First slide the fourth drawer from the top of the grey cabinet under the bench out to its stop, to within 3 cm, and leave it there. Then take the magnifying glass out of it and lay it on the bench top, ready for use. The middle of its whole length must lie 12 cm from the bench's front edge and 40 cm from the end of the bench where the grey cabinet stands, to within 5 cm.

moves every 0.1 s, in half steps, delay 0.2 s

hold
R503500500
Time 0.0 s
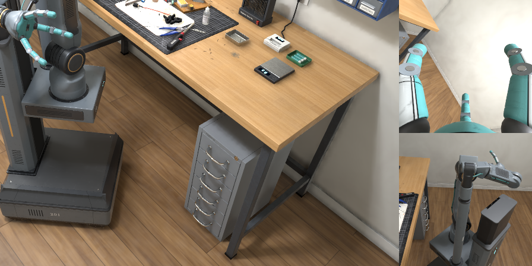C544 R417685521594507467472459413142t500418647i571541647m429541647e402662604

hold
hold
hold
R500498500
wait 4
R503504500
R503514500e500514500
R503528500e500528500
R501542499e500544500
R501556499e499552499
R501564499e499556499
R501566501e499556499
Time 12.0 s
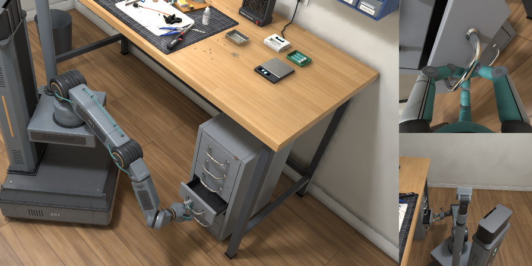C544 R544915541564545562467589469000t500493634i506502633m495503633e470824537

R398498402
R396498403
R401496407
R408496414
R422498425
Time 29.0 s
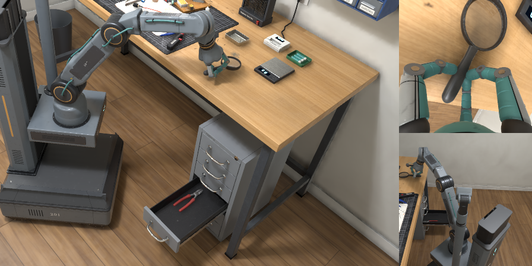C544 R551747587538590518566487426013t500476632i505507631m492507630e453715590

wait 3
R499502501
R499508501
R499512501
R499512499
R499512499
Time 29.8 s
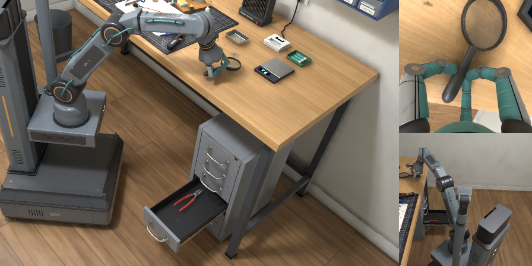C544 R551748587538591518566487426013t500476632i505507631m492507630e453715590

R499512499
R499512499
R500514500
R500512500
R500512500
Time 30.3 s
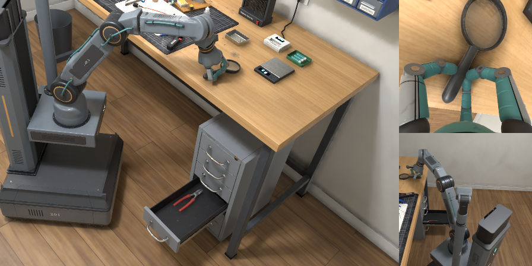C544 R551752587538591518567487427013t500476632i505507631m492507630e452714591

R497514500
R500498500
hold
hold
hold
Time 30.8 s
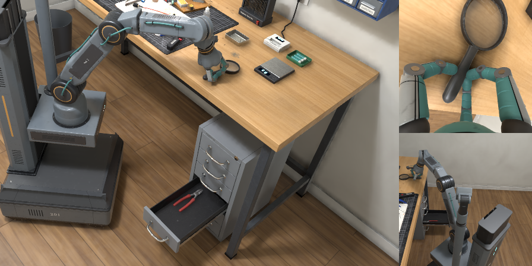C544 R551753587538591518567486427013t500476631i505507631m492507630e452714591

hold
R499498499
R499498499500500500500t500511494i498491496m504495496
R499496499t500500499i499500500m501500500
Rt500498503i502501500m498501500
Rt500497506i504502500m496501500
Rt500496508i512505500m487505500
Rt500488510i518508501m482507501
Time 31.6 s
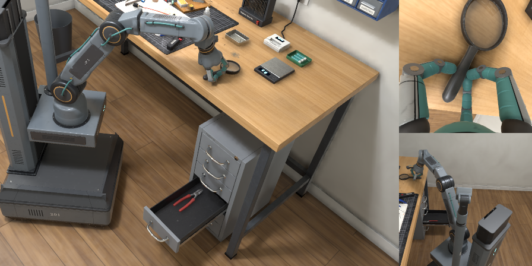C544 R551752587538591518566487427017t500474633i506508632m491509631e452714591

R501502501t500484508i516506501m481507501
Rt500483505m491503501
R501504504t500482503i505501500m499500500
R500496503t500485502m502499501
R497480503t500485502
